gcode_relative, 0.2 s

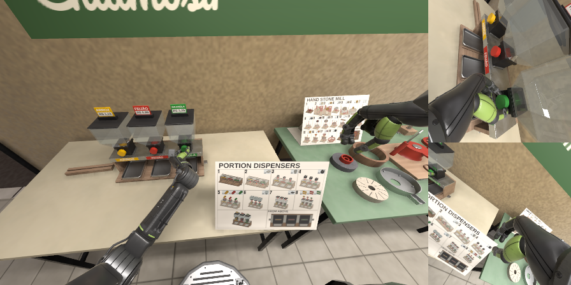R 329 -379 430, 0 0 -100, 100 0 0, 16, tips 15 31 124, 24 62 125, 6 62 125, -10 40 66, -21 39 60. L 605 98 171, 94 -31 -16, -21 -87 45, 17, tips 15 -24 124, 15 -67 125, 7 -44 64, -10 -41 57, -22 -41 51. Base. Head -5 43. Camera 104 -10 677, 73 -6 -68, -9 -100 0

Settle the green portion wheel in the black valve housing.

T1 G91 G1 X0.0 Y0.0 Z0.0 A0.0 B0.0 C0.0 S15.9
T2 G91 G1 X-1.5 Y-0.2 Z-0.2 A0.0 B0.0 C0.0 S2.1
